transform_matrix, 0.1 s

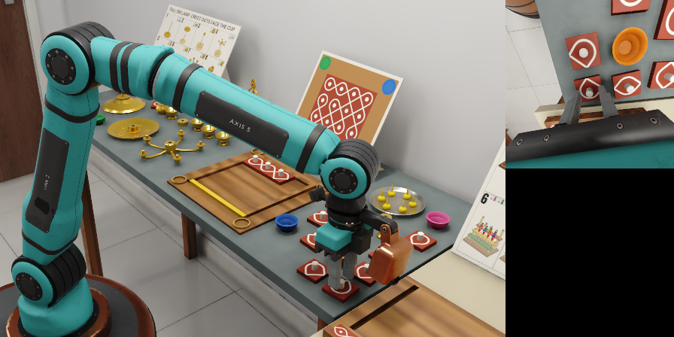R 485 -598 34, 0 0 -100, 97 25 0, 32. Camera -83 -1249 703, 45 76 -46, 86 -51 0
matrix: -0.248 0.969 0.001 0.485 0.969 0.248 0.001 -0.598 0.001 0.001 -1.000 0.034; gripper: 0.032

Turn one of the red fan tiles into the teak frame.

matrix: -0.248 0.969 0.001 0.486 0.969 0.248 0.000 -0.598 -0.001 0.001 -1.000 0.026
